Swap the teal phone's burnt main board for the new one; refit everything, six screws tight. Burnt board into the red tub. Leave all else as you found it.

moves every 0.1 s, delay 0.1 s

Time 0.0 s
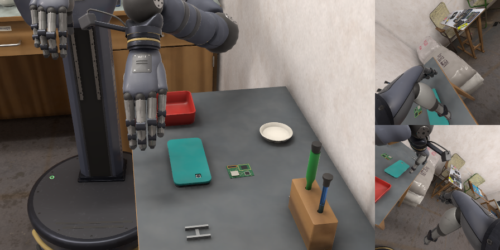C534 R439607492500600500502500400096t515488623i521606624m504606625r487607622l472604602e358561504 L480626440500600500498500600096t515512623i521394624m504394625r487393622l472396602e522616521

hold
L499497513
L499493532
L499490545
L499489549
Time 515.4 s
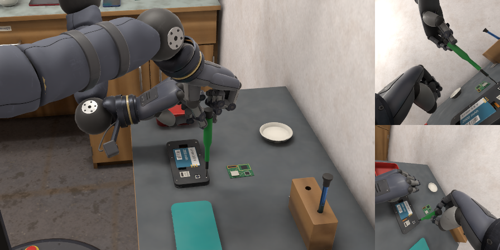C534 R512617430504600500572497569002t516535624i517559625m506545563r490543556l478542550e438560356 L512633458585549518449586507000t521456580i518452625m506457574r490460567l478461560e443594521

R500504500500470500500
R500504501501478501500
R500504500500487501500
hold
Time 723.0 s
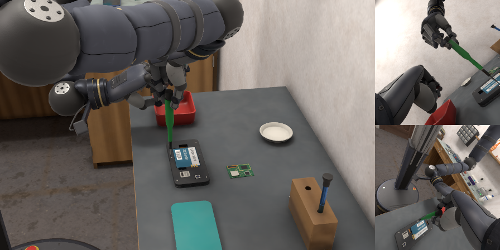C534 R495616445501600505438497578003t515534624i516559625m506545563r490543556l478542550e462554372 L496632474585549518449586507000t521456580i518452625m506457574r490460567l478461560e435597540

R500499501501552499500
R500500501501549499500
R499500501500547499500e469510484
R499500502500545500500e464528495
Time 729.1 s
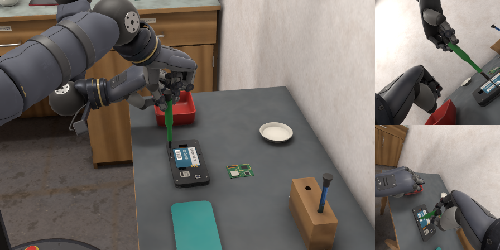C534 R495617445506600500570496571003t519534624i520558625m506545563r490543556l478542550e429572362 L496632474585549518449586507000t521456580i518452625m506457574r490460567l478461560e435597540

R501498502500524501500
R500500501500538500500
R501500501499550500500
R501500500499556500500
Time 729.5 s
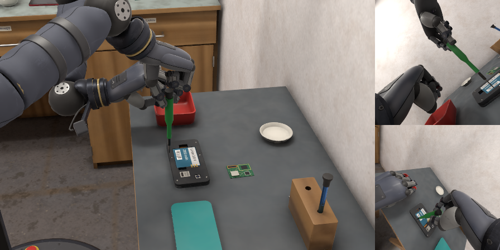C534 R495616445504600498593497536003t519534624i520558625m506545563r490543556l478542550e425584374 L496632474585549518449586507000t521456580i518452625m506457574r490460567l478461560e435597540

R500499500499555500500e497532561
R500499500499545500500
R500500500499533499500
R500501500499518500500
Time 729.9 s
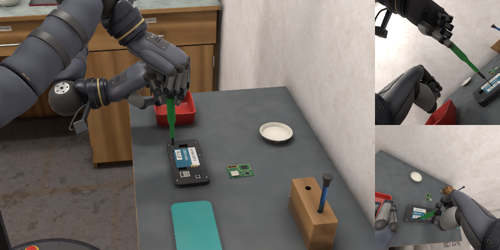C534 R495616445501600496596498471003t519534624i520558625m506545563r490543556l478542550e424593392 L496632474585549518449586507000t521456580i518452625m506457574r490460567l478461560e435597540

hold
hold
R500501500
hold
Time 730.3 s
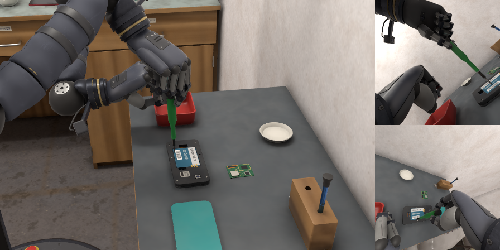C534 R495616445500600495590497456003t519534624i520558625m506545563r490543556l478542550e425595398 L496632474585549518449586507000t521456580i518452625m506457574r490460567l478461560e435597540

hold
hold
hold
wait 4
R500499499498500501500
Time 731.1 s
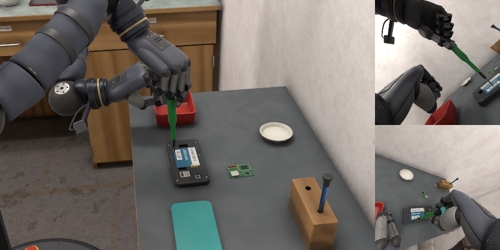C534 R495617445500600495590497456003t519534624i520558625m506545563r490543556l478542550e425595398 L496632474585549518449586507000t521456580i518452625m506457574r490460567l478461560e435597540

R500498498496500503500
R500499499496500503500
R500501500
hold
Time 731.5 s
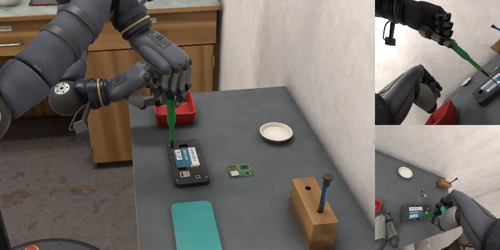C534 R495616444497599490590498456003t519534624i520558625m506545563r490543556l478542550e427595399 L496632474585549518449586507000t521456580i518452625m506457574r490460567l478461560e435597540

hold
hold
R499500500
R499501501
hold
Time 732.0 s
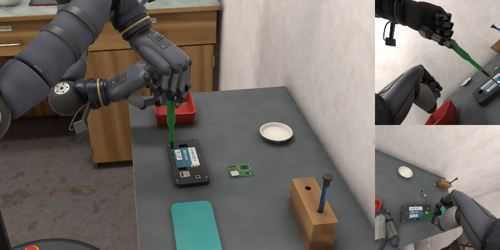C534 R495616444497599490590498456003t519534624i520558625m506545563r490543556l478542550e427595399 L496632474585549518449586507000t521456580i518452625m506457574r490460567l478461560e435597540

R500502500
R500502500
hold
hold
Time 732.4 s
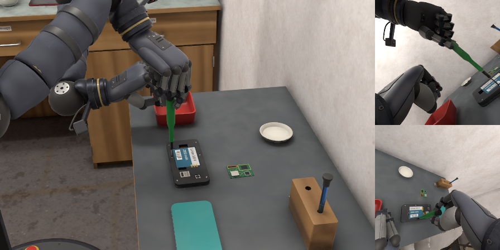C534 R495617445497599490590498456003t519534624i520558625m506545563r490543556l478542550e426595399 L495632474585549518449586507000t521456580i518452625m506457574r490460567l478461560e435597540

R500499500
R500497500
R500498500
Rt504520493
R499502499
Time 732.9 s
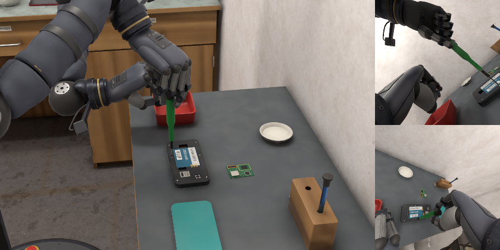C534 R495616445497599490590498456003t519534624i520558625m506545563r490543556l478542550e427595399 L496632474585549518449586507000t521456580i518452625m506457574r490460567l478461560e435597540

hold
R500502500
hold
hold
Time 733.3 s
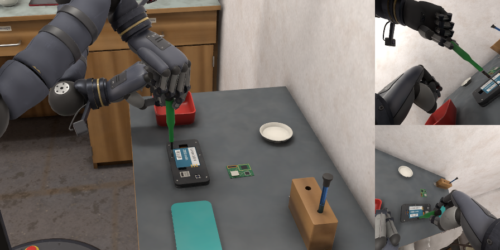C534 R494617444497599490590498456003t520534624i520558625m506545563r490543556l478542550e426595399 L496632474585549518449586507000t521456580i518452625m506457574r490460567l478461560e435597540

hold
R500499500
R500497500
R500497500
hold
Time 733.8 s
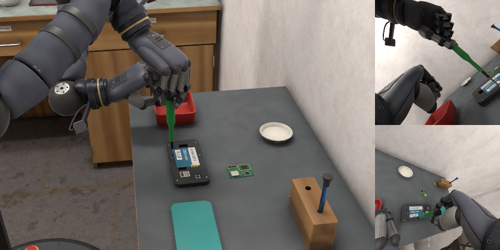C534 R495616444497599490590498456003t521534624i520558625m506545563r490543556l478542550e426595399 L496632474585549518449586507000t521456580i518452625m506457574r490460567l478461560e435597540

hold
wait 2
Rt501520493
hold
hold
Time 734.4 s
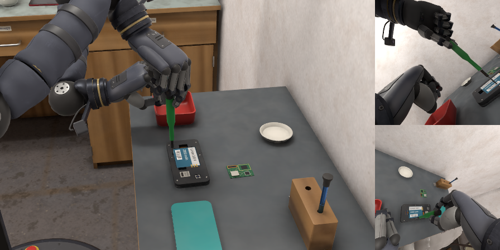C534 R495616444497599490590498456003t520534624i520558625m506545563r490543556l478542550e426595399 L496632474585549518449586507000t521456580i518452625m506457574r490460567l478461560e435597540

hold
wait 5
R501500499500500501500
hold
R501500499500501501500
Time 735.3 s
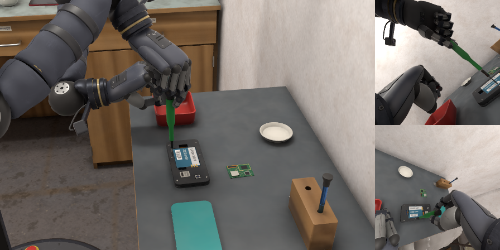C534 R495616444496599490590499456003t520534624i520558625m506545563r490543556l478542550e427595400 L496632474585549518449586507000t521456580i518452625m506457574r490460567l478461560e435597540

hold
R500500500
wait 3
R499501500
R499502500
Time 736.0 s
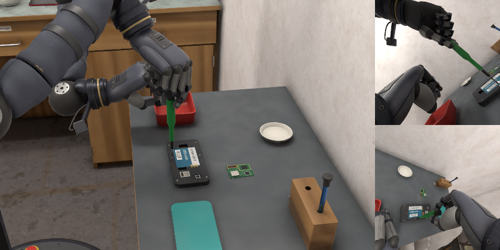C534 R495616444496599490589500455003t520534624i520558625m506545563r490543556l478542550e427595400 L496632474585549518449586507000t521456580i518452625m506457574r490460567l478461560e435597540

R499502500
R500502500
hold
hold
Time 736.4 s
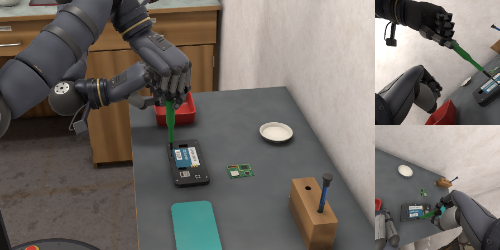C534 R495617444496599490589499455003t520534624i520558625m506545563r490543556l478542550e426595400 L496632474585549518449586507000t521456580i518452625m506457574r490460567l478461560e435597540

R500502500
R500503500
hold
R500503500500498501500
R499503500500493501500t501520493e500497489
R500503499500486500500
R500503499500477500500
